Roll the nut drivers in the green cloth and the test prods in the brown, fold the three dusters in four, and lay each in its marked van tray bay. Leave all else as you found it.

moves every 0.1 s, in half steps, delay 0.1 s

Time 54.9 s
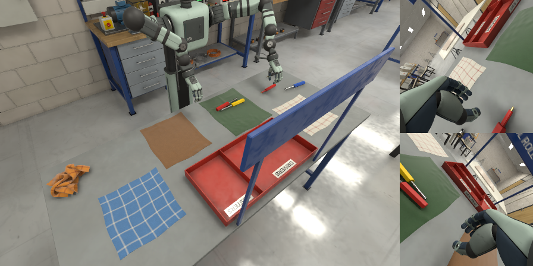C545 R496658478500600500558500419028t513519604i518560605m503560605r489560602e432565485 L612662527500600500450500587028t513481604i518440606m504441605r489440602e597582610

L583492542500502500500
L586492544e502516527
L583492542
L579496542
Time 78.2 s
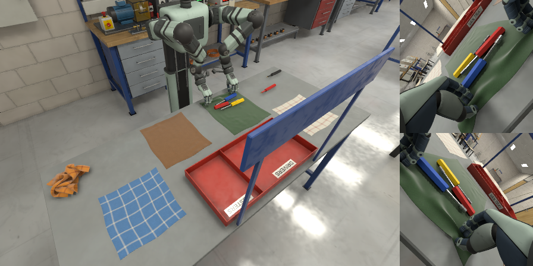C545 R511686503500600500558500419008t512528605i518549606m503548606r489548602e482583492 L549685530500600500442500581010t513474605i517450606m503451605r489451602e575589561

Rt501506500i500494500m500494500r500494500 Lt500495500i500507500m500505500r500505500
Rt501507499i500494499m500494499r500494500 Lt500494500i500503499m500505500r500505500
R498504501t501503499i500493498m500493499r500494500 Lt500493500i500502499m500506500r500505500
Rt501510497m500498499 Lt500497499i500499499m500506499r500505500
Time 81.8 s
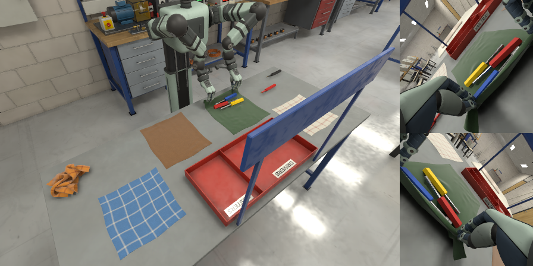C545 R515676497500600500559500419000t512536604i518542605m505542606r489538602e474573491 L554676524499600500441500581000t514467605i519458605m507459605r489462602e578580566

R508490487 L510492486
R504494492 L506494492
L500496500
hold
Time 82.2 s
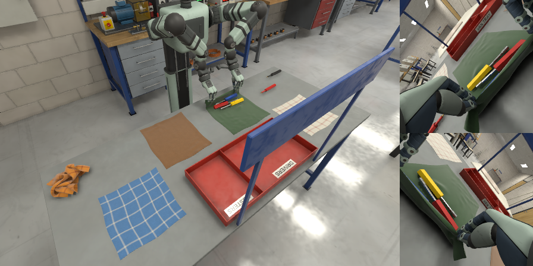C545 R517674495500600500559500419000t512536604i518542605m505542606r489538602e473572490 L555674522499600500441500581000t514467605i519458605m507459605r489462602e579580567

hold
hold
hold
L499500503
hold
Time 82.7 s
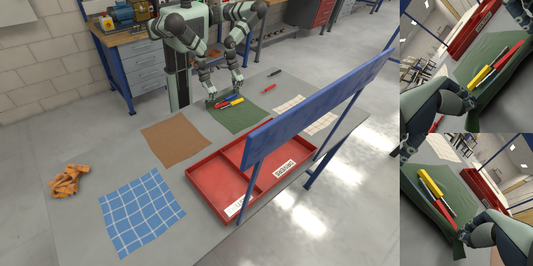C545 R517674495500600500558500419000t512536604i518542605m505542606r489538602e473572490 L555674522499600500441500581000t514467605i519458605m507459605r489462602e579580567

L499500503
hold
hold
hold
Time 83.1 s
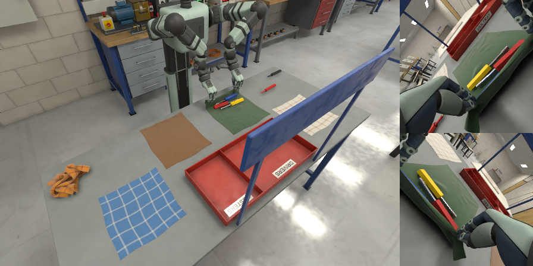C545 R517674495500600500559500419000t512536604i518542605m505542606r489538602e473572490 L555675522499600500441500581000t514467605i519458605m507459605r489462602e579580567

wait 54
Ri498483492
hold
hold
R498500501500500500500
hold
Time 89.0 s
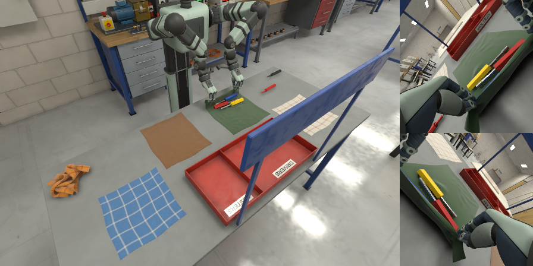C545 R517675495500600500559500419000t512535604i518542605m505542606r489538602e473572490 L555675522499600500441500581000t514467605i519458605m507459605r489462602e579580567

hold
hold
R499498503
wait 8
R504500492508500506500 L506500494508500504500
R512500484516500512500 L513500483516500510500e516504518
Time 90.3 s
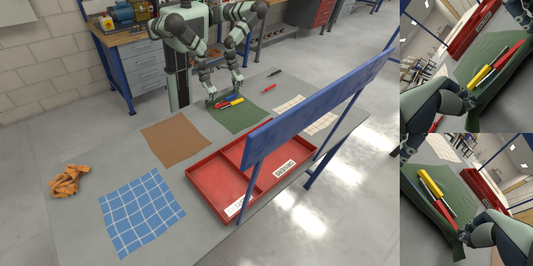C545 R517675495500600500559500419000t512535604i518542605m505542606r489538602e473572490 L555675522499600500441500581000t514467605i519458605m507459605r489462602e579580567

R514500479519500513500 L514498479519500513500e516504518
R515500481519500513500 L515498481519500515500
R513498481519500513500 L515498481519500513500
R513498481519500513500 L515498481519502513500
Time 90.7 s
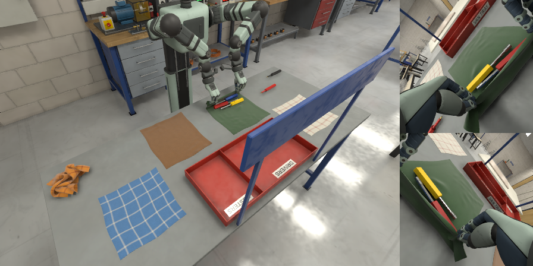C545 R520675490490598515558518420000t512536604i518542605m505542606r489538602e468572488 L559675518489598515442482579000t514466605i519458606m507459605r489462602e582580570

R511502482517500513500 L511500482517502513500
R512504484516500512500 L512504484516500512500
R512506484516500512500 L512506484516500510500
R510506484516500512500 L512508486516500512500
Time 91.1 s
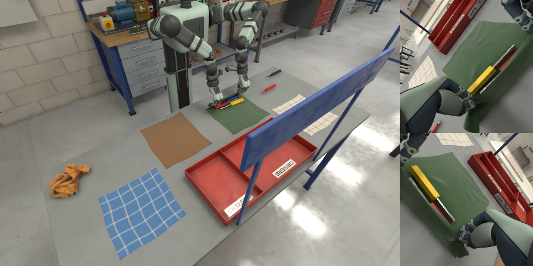C545 R522675487482595526556532423000t512536604i518542605m505542606r489538602e469573488 L561675515481595526445468577000t513466605i519458606m507459605r489462602e581581569

R510506484516500512500 L512506486516500512500
R512506484514500512500 L512506484516500512500
R511508482516500512500 L513508483516500512500
R512510479517500513500 L515510482516500512500
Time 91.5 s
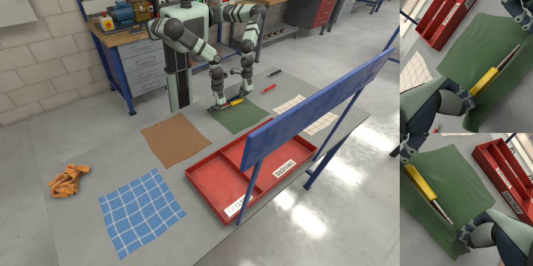C545 R525677484473589537552546428000t512536604i518542605m505542606r489538602e473577488 L563677511473589538448454572000t513466605i519458606m507459605r489462602e578583565

R514512479517500513500 L517512480519500513500
R513510481516500512500 L515512481518500511500
R507504489511500507500 L509504489511500507500
hold
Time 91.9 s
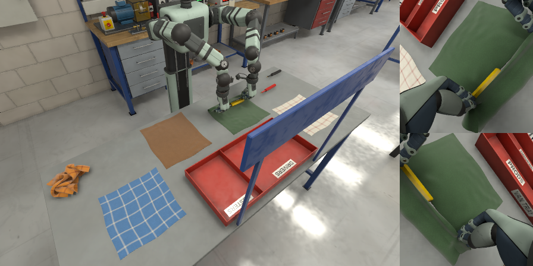C545 R528679479465580549547560435000t512536604i518542605m505542606r489538602e480583491 L566679507465580549453440564000t513466604i519458606m507459605r489462602e571589557

hold
R497498503
hold
hold
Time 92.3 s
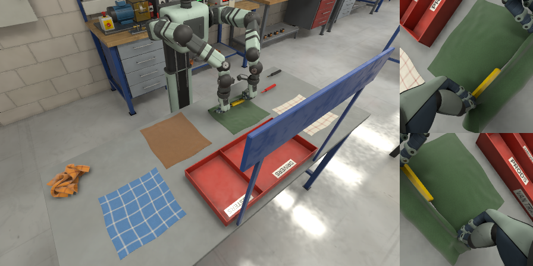C545 R528679479464579550546561436000t512536604i518542605m505542606r489538602e481584492 L567679507464579550454438564000t513466604i519458606m507459605r489462602e570589556

hold
hold
R501500497503500501500 L502500499501500502500
R504500492505500503500 L504502494503500503500
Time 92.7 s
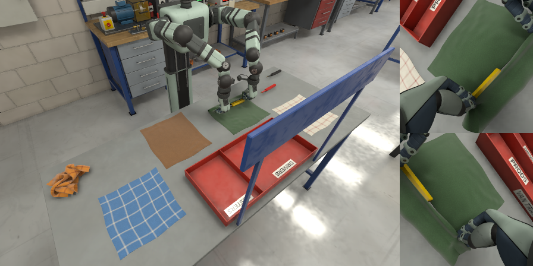C545 R529679479464579550546562436000t512536604i518542605m505542606r489538602e482585492 L567679506464579550454438564000t513466604i519458606m507459605r489462602e569590556

R505502490506500504500 L506504492505500503500
R505502490504502505500 L506502492505502503500
R503502491503502503500 L506502494505500503500
R504502492505500503500 L504502494503500503500
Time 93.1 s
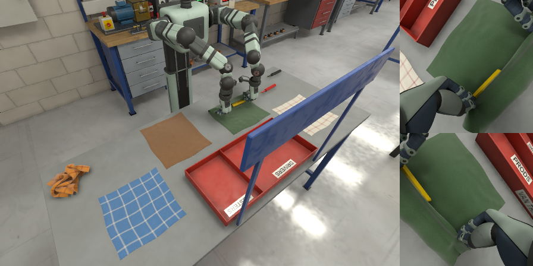C545 R530680477462576553544565438000t512536604i518542605m505542606r489538602e485587494 L568680504462576553455435562000t513466604i519458606m507459605r489462602e566592553

R504502492505500503500 L504504494503500503500
R503504495503500503500 L505508496505500503500
R503506495503500503500 L503510497505500503500
R503506495 L502510499503502503500
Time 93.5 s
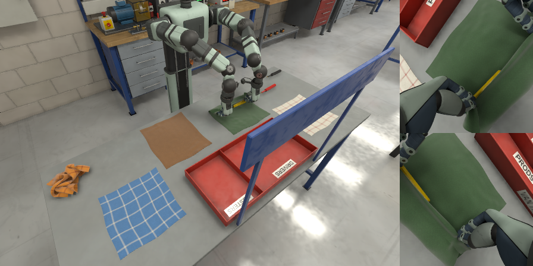C545 R531680475461573556542568440000t512536604i518542605m505542606r489538602e488591496 L570680502460574555457432560000t513466605i519458605m507459605r489462602e560596549

R501504497503500501500
hold
hold
L497498505
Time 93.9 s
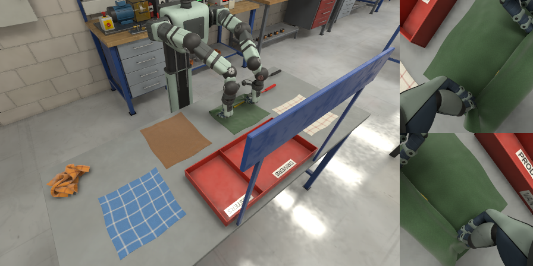C545 R532682474460572557542570442000t512536604i518542605m505542606r489538602e490594498 L570681501460572556458431559000t513466605i519458606m507458605r489462602e557599548

hold
hold
hold
Rt504527486i498483492 Lt503472486
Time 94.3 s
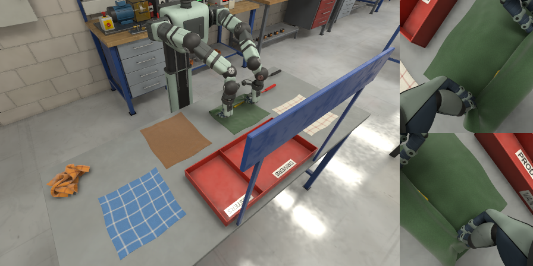C545 R532681474460572557542570441000t512536604i518542605m505542606r489538602e490594498 L570681501460572556458431559000t513466605i519458606m507458605r489462602e557600548

Rt503518492i499492497m499496497r500505500 Lt502481491i498511495m497503497r500495501
Rt501499498i500505499m499508499r500511501 Lt500499498i499495500m497494499r499489501
Rt501486500i500514500m499512500r500520501 Lt499512500i499486500m498487500r500483500
Rt501483501i500515500m500511500r500514500 Lt499515501i497484500m499488500r500488500
